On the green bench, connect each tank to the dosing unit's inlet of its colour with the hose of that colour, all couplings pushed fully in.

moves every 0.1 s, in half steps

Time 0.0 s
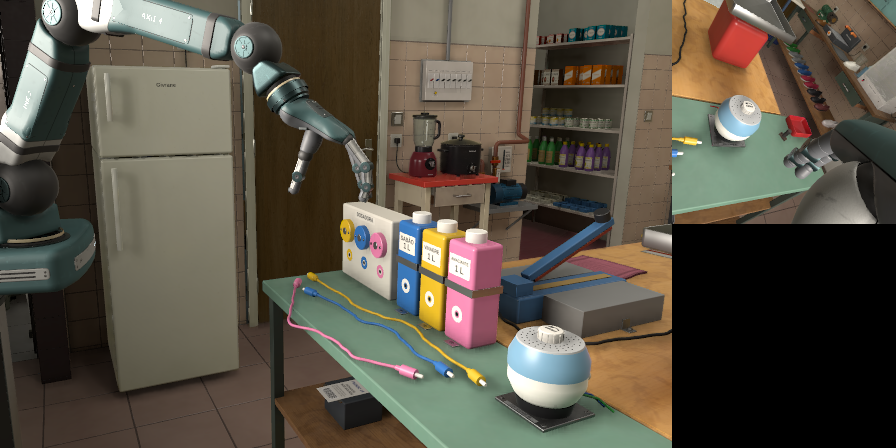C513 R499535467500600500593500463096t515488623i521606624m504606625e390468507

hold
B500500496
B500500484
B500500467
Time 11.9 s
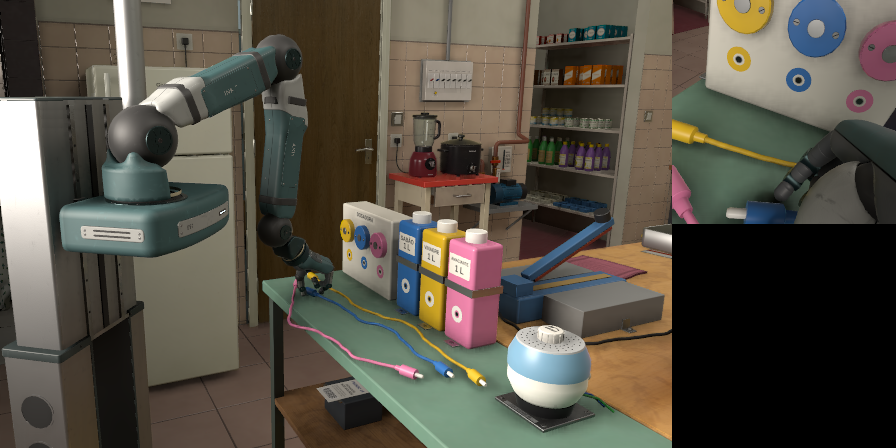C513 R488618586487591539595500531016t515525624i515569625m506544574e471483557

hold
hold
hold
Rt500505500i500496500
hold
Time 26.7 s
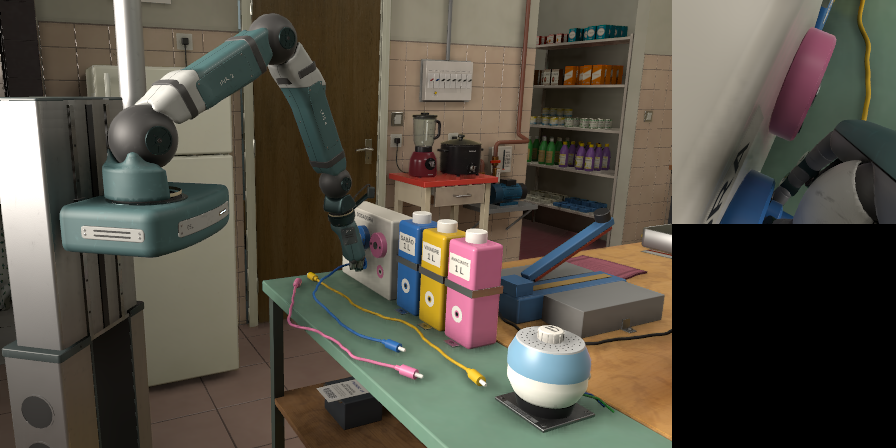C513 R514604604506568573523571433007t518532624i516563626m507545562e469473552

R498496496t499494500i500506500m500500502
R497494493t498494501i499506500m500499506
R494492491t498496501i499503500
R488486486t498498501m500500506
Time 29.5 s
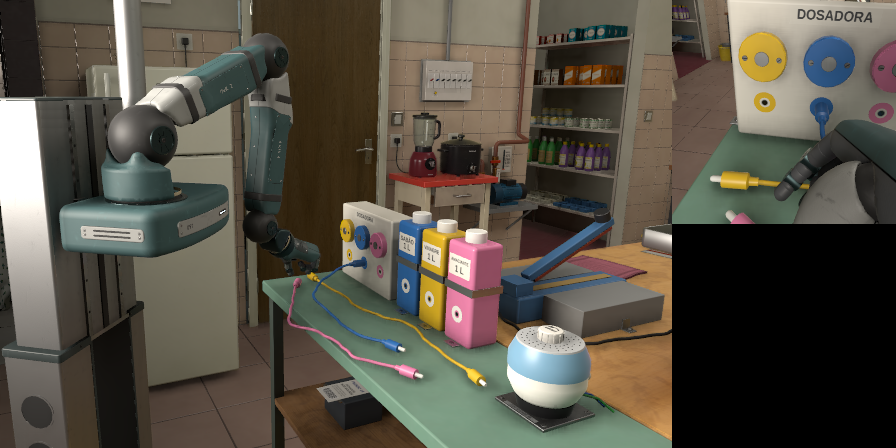C513 R479609598485579560597500524016t516525625i515569625m506543574e464482563

R499500502500500500500
R500500500
R500500500
R499504502
R497510508500498500500
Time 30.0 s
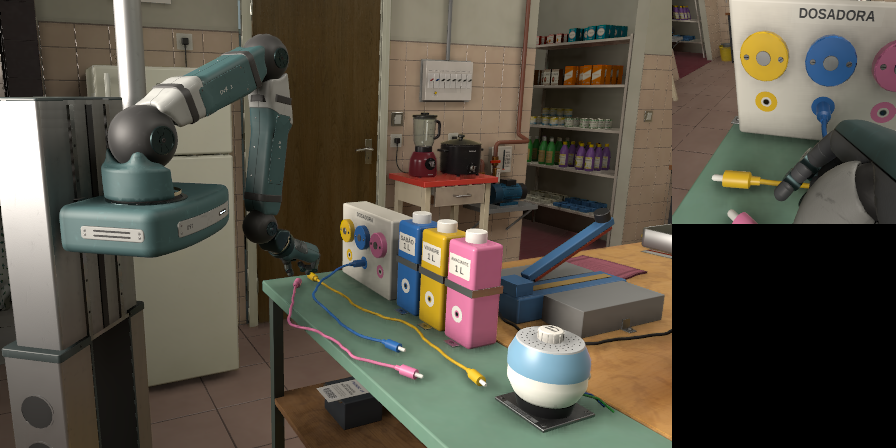C513 R479610599485579560597500525016t516525625i515569625m506543574e464482563

R496518512
R495522514500496500500
R495524514
R495524511500498500500
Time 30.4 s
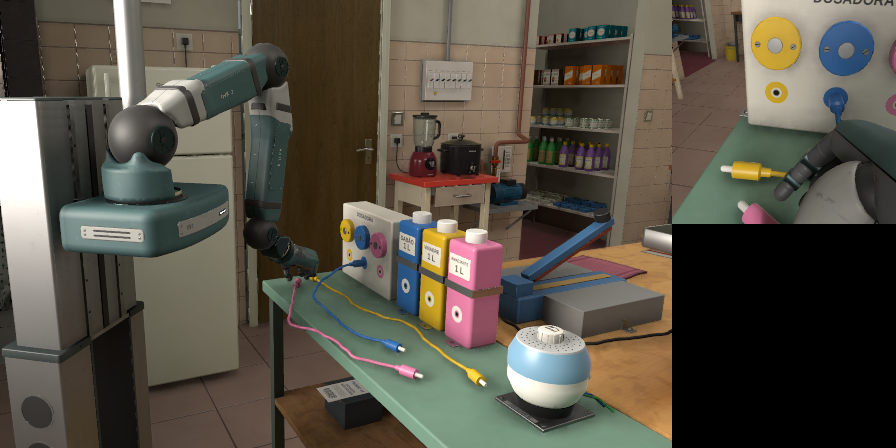C513 R478614602483579559596500527016t516525625i515569625m506543574e463486565

R496522509500498500500
R497518508
R499512504
R499508502
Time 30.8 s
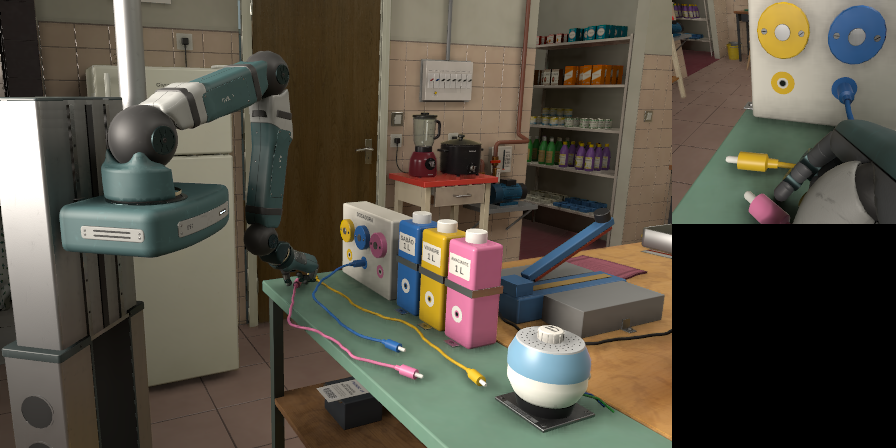C513 R477617603483579559596500528016t516525625i515569625m506543574e464490567

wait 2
R500500500t499500500
hold
Rt499506500i500495500
hold
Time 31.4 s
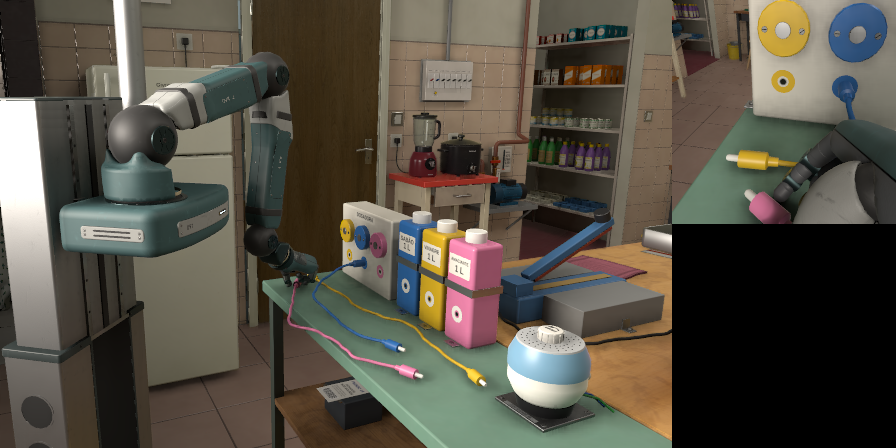C513 R477618603483579559596500528013t516527625i515567626m506543574e464491567

Rt499507500i500495500
Rt499506499i500495500
Rt499506499i500495500
Rt500507498i501494498
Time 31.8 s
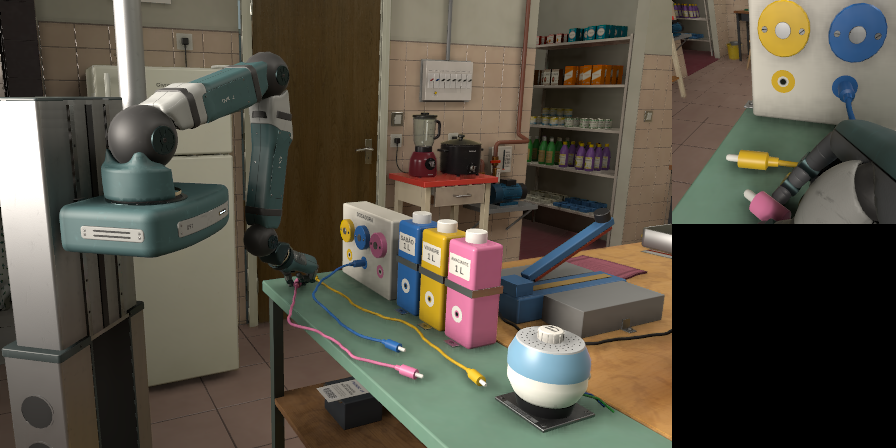C513 R477618603483579559596500528007t516531625i515564626m506543574e464491567

Rt501515495i502485495m500500497
R500500500t502521492i504480492
Rt501513496i502487496m500500497
Rt501511497i502488496m500500497
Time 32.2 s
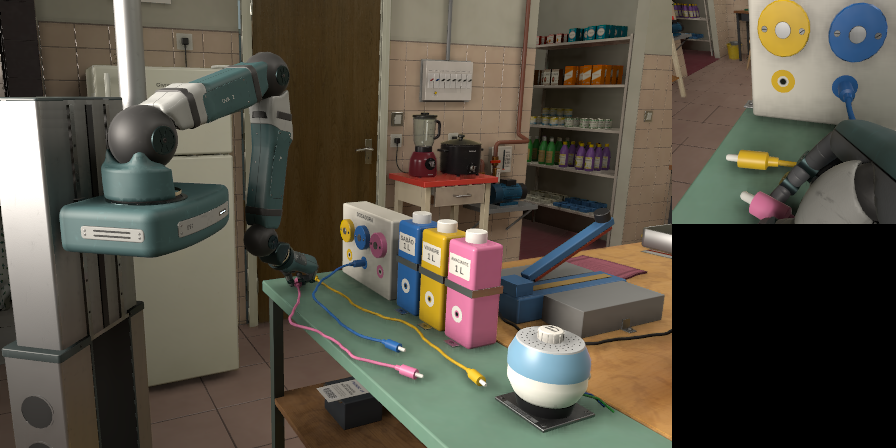C513 R477618603483579559596500528004t515534624i516563625m506544571e464491567

Rm500500497
Ri501488496m500500497
hold
R501498498m500500497
